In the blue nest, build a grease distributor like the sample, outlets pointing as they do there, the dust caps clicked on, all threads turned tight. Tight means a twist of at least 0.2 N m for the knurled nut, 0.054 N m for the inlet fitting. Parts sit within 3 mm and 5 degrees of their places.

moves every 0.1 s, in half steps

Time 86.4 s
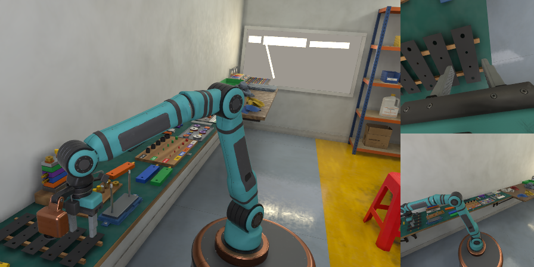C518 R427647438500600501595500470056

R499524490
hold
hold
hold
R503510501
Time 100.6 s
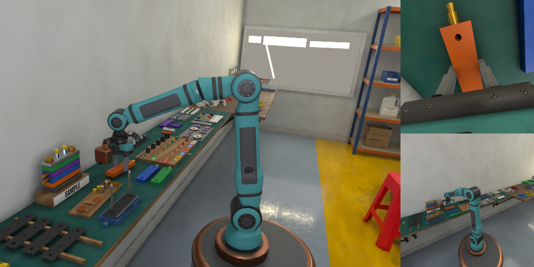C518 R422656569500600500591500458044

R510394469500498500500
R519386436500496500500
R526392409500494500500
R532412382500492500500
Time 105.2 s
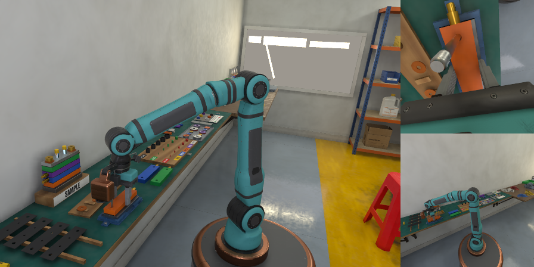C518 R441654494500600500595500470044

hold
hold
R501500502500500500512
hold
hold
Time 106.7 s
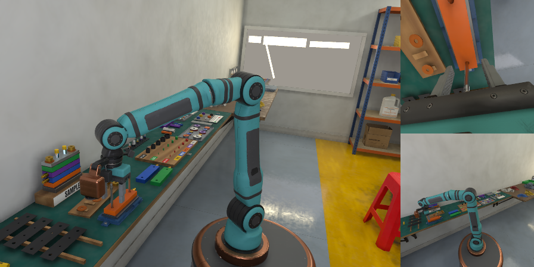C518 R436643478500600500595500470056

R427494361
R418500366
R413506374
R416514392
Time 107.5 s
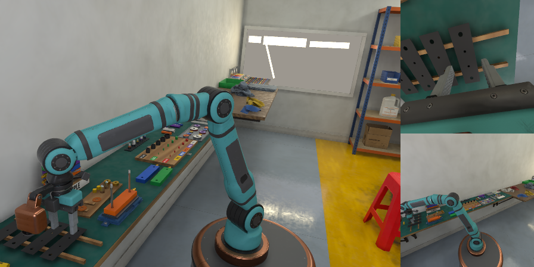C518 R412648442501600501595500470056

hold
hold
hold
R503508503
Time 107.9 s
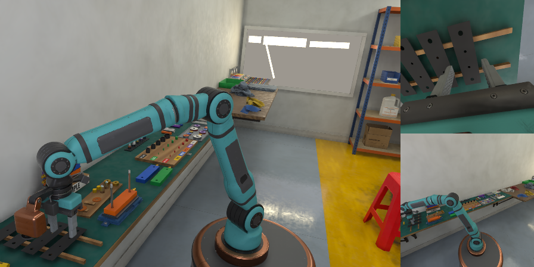C518 R412650442500600500595500470056

R503522503
R503534503
R501538502
R501532502
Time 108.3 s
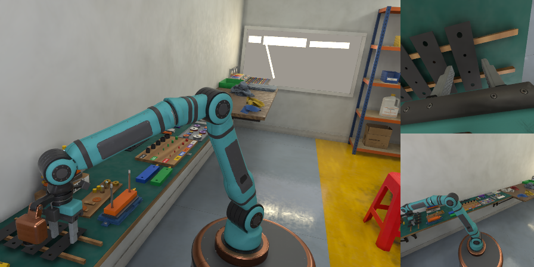C518 R412656442500600500595500470056

R501524502
hold
R503502501
hold
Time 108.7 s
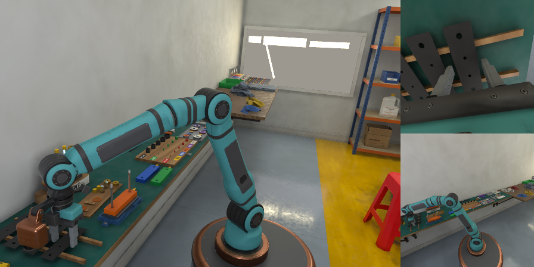C518 R412658442500600500595500470056

R503496501500500500483
hold
hold
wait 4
R501478502
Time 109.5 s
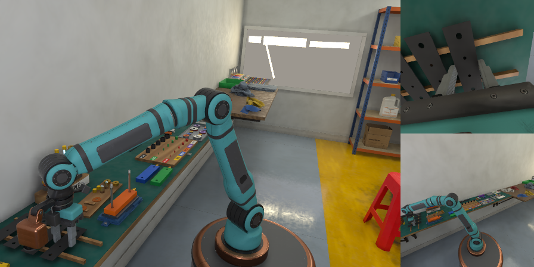C518 R412658442500600500595500470043

R501454504
R505414509
R512384517
R525368538
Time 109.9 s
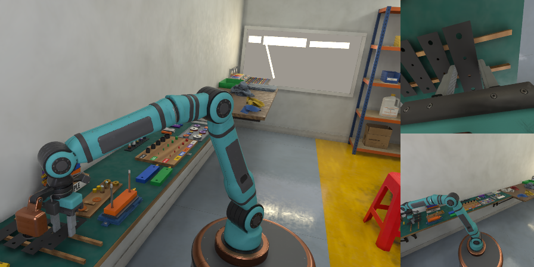C518 R412650443500600500595500470043

R539370563
R551388591
R564410610
R570434625500500500500
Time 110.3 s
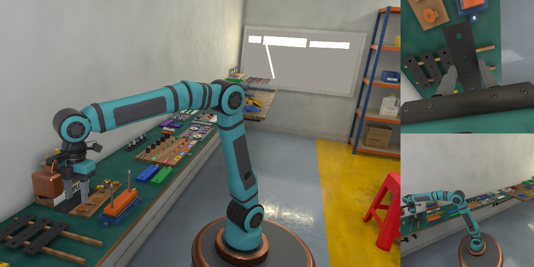C518 R420627457500600500595500470043

R576454629
R578470635
R577484633
R571498622
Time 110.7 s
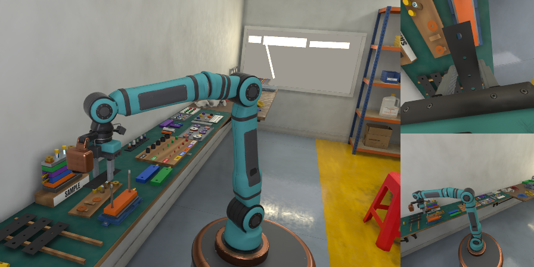C518 R433621479500600500595500470043

R561510602
R541522571
R523526541
R510520518
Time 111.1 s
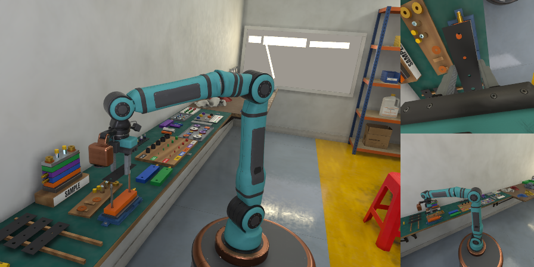C518 R441623493500600500595500470043

hold
hold
hold
R500504500
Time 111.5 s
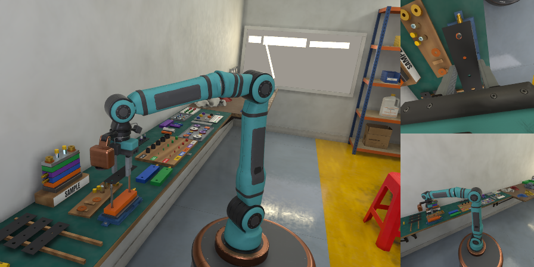C518 R442625494500600500595500470043

R497510499
R497518499
R500520500
R503526501
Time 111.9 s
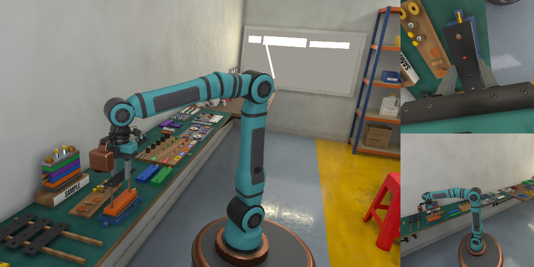C518 R441629494500600500595500470043

R503528501
R503522501
hold
hold
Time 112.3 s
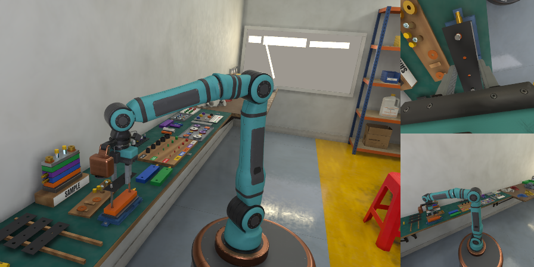C518 R441632494500600500595500470043

hold
R501522502
R501550502
R501580502
R503586501
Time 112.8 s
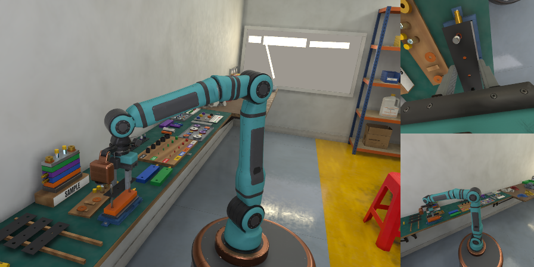C518 R441640494500600500595500470043

R503572501
R503548501
R501522502
hold
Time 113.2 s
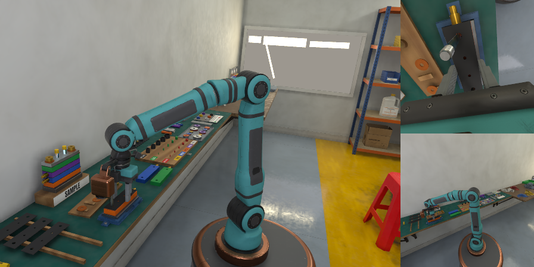C518 R441650494500600500595500470043

hold
R501500502500500500513
hold
hold
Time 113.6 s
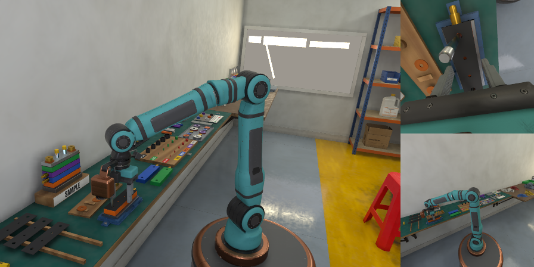C518 R441651494500600500595500470056

R503496501
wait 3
R506478498
R515458495
R550440486
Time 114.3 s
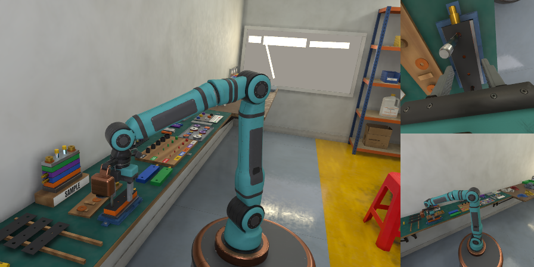C518 R442648494500600500595500470056

R586436486
R610444518
R610456564
R582474615
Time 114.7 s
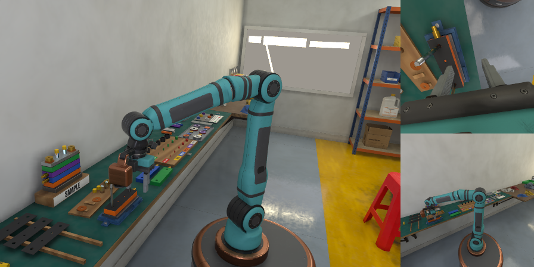C518 R458638496500600500595500470056

R553486643
R521498657
R502504663
R488508663
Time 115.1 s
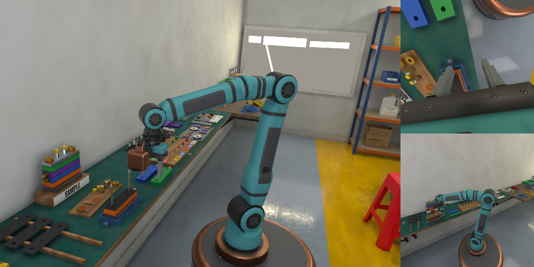C518 R464637521500600499595500470056

R477512662
R468516659
R462520654
R459526638
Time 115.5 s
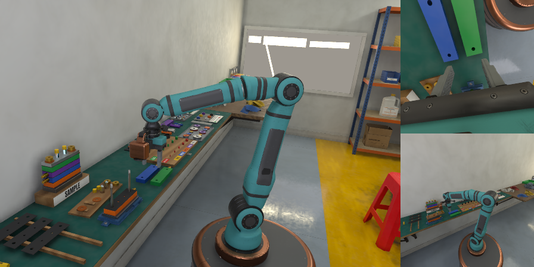C518 R459640548500600499595499470056

R463532616
R474536577
R484538543
R495526516
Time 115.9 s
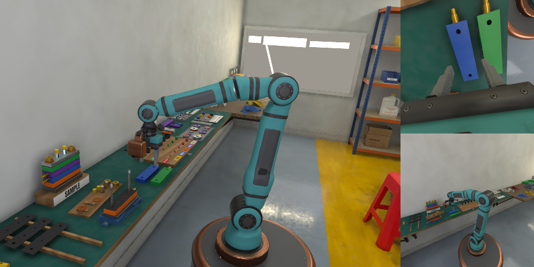C518 R454646564500600499595500470056

hold
hold
R500498500
hold
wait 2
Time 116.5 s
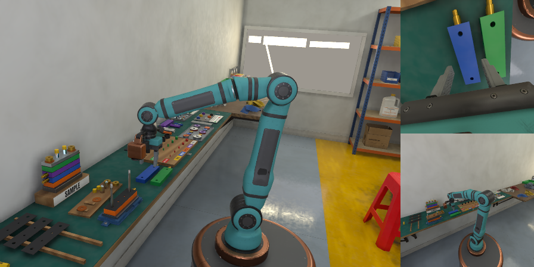C518 R454648564500600500595500470056

hold
R500498500
hold
hold
R502498499
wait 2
R502514499
R502532499
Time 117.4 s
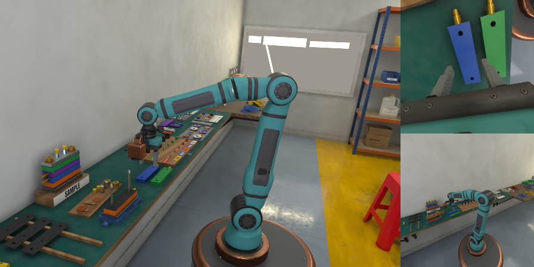C518 R454648564500600500595500470056

R502552499
R500560500
R503552501
R503536501
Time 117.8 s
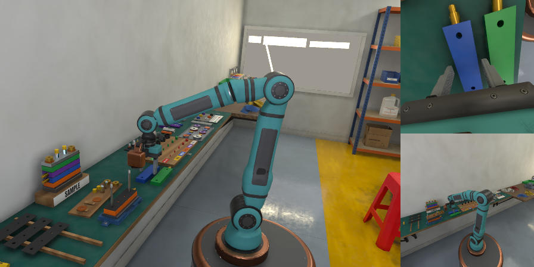C518 R453658564500600500595500470056

R503518501
hold
hold
R502496499500500500460
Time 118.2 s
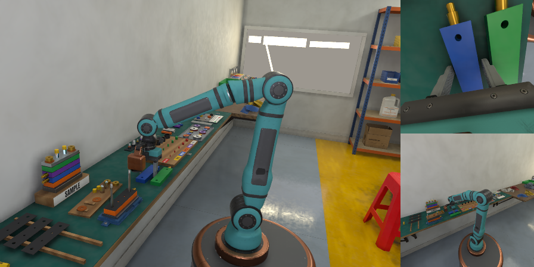C518 R453661564500600500595500470056

R502496499500500500460
R502498499500500500460
R502498499500500500490
R502498499500500500490
R502498499500500500490
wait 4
R502476499
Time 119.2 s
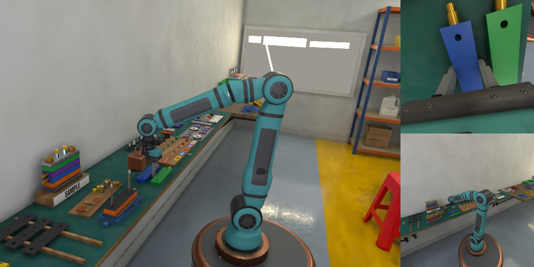C518 R454660564500600500595500470044

R502450499500506500500
R501406496501534502500
R499374492501568502500
R497360480500596500500
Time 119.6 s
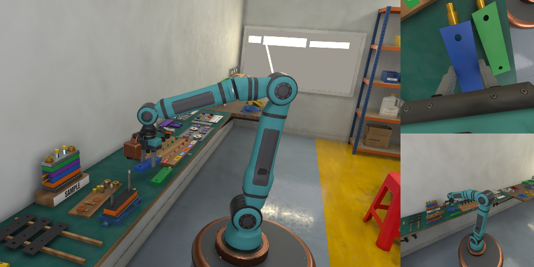C518 R453645563500600500585500448044

R494364467500610500500
R491382447500616500500
R489396434500618500500
R487418422500616500500
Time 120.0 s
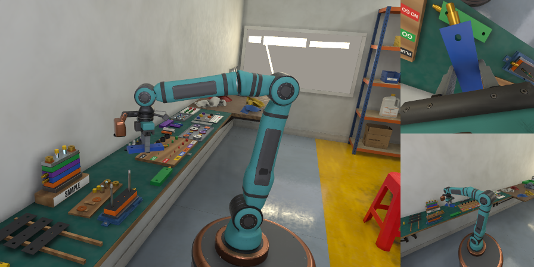C518 R452625554500600500531500405044

R485434415500614500500
R485452408500612500500
R484462405500612502500
R485474401498612500500
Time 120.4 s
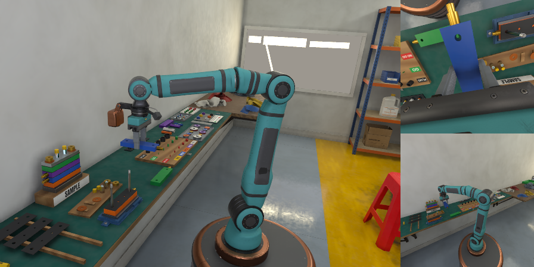C518 R449617538500600501464500407044

R483482399498614501500
R483490395498614501500
R482498392500614500500
R480504389500612500500
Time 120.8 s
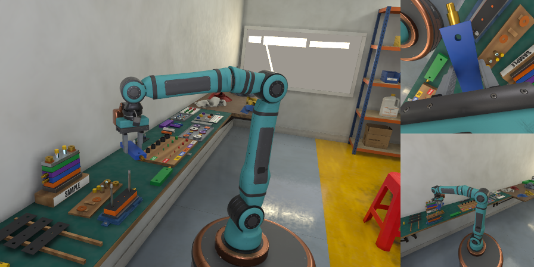C518 R445615520499600500413500451044

R480512384498612499500
R479518383498606499500
R481528385498598499500
R485534406498576500500
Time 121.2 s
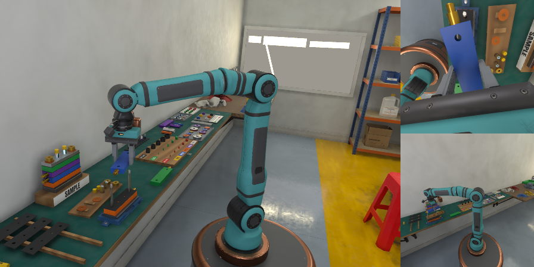C518 R441619500500600500401500512044

R489536438498552500500
R495530470498528500500
hold
R502504499500504500500
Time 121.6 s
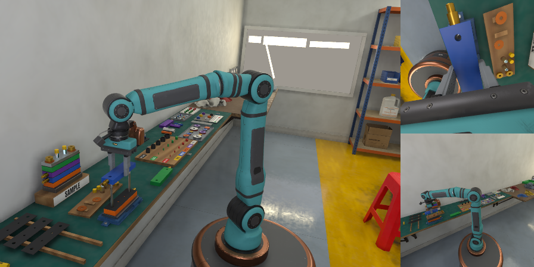C518 R440625493500600500404500529044

hold
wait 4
R503494503
hold
hold
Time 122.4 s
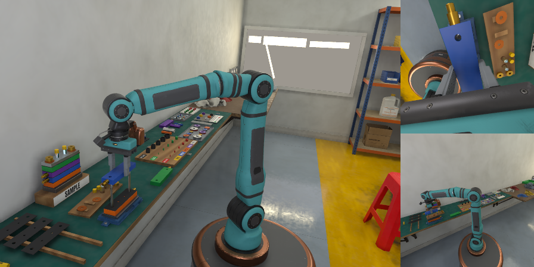C518 R440625494500600500404500529044

hold
R503502503
R506508505
R506516505
R504518505
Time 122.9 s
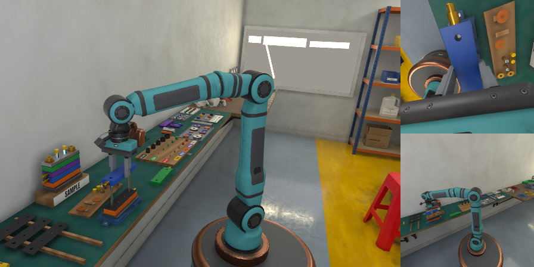C518 R441626494500600500404500529044

R503524503
R502526501
R502520501
hold
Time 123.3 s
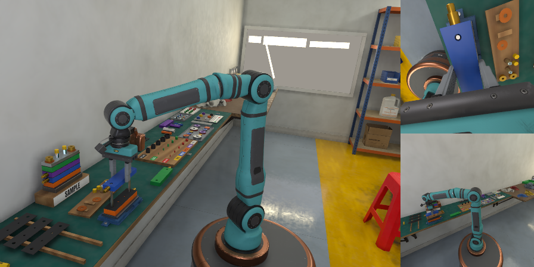C518 R441631494500600501404500529044

hold
hold
hold
R502490501496502501500
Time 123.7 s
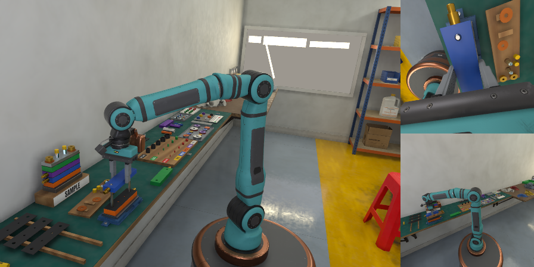C518 R441632494500600500404500529044

R504488501494502502500
R504494501
R503504501496500501500
R503508501
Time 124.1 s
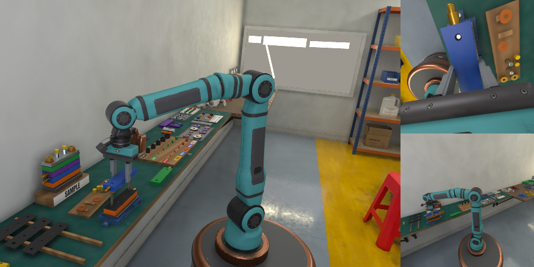C518 R441631494499600498405500530044

hold
hold
hold
R503520501
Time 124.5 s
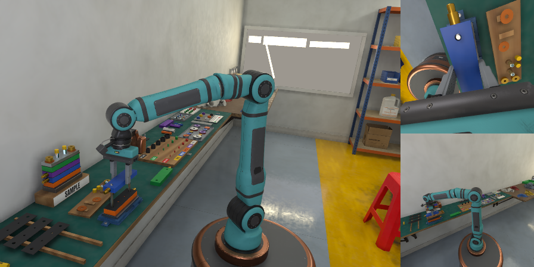C518 R441632494499600497405500530044

R503546501
R503574501
R503582501
R503568501
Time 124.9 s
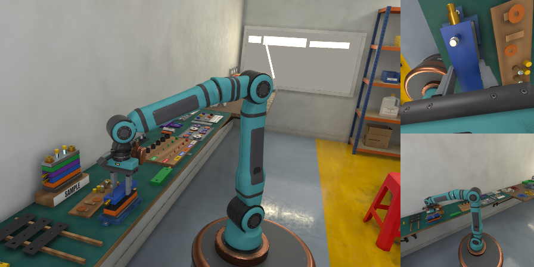C518 R441645494499600497405500530044

R503546501
R503520501
hold
hold
R503504501500500500512
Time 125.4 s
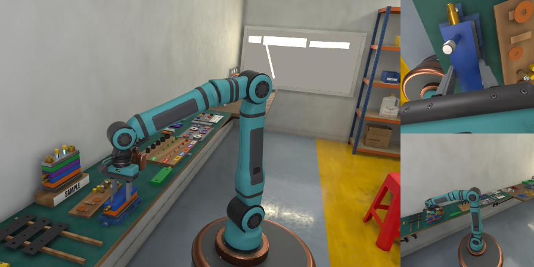C518 R441649494499600497405500530044

hold
hold
hold
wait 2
R501476502
